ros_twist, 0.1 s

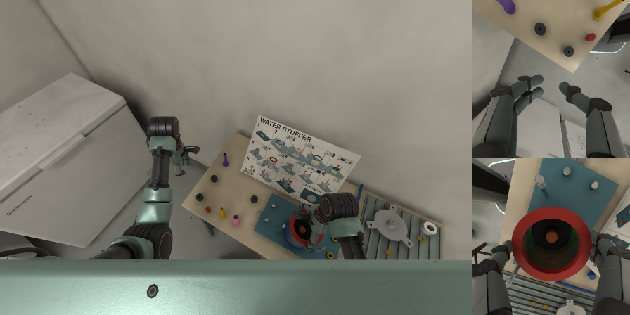R 284 -252 930, 0 7 -100, 100 -8 -1, 116, tips 0 -68 145, 12 65 147, -12 67 147. L 498 210 992, 0 0 -100, -100 1 0, 24, tips 0 21 145, 12 -20 146, -12 -20 147. Base. Head 0 57. Camera 121 0 1654, 54 0 -84, 0 -100 0

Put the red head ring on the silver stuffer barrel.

right_twist: {linear: {x: 0.001, y: 0.004, z: 0.010}, angular: {x: 0.00, y: 0.04, z: 0.00}}
right_gripper: {position: 0.115}
right_thumb: {thumb_x: 0.000, thumb_y: -0.041, thumb_z: -0.010}
right_index: {index_x: 0.000, index_y: 0.030, index_z: -0.005}
right_middle: {middle_x: 0.000, middle_y: 0.035, middle_z: -0.005}
left_twist: {linear: {x: 0.000, y: 0.000, z: 0.000}, angular: {x: 0.00, y: 0.00, z: 0.00}}
left_gripper: {position: 0.024}
left_thumb: {thumb_x: 0.000, thumb_y: 0.000, thumb_z: 0.000}
left_index: {index_x: 0.000, index_y: 0.000, index_z: 0.000}
left_middle: {middle_x: 0.000, middle_y: 0.000, middle_z: 0.000}
cmd_vel: {linear: {x: 0.000, y: 0.000}, angular: {z: 0.00}}
head: {pan: 0.00, tilt: 0.00}
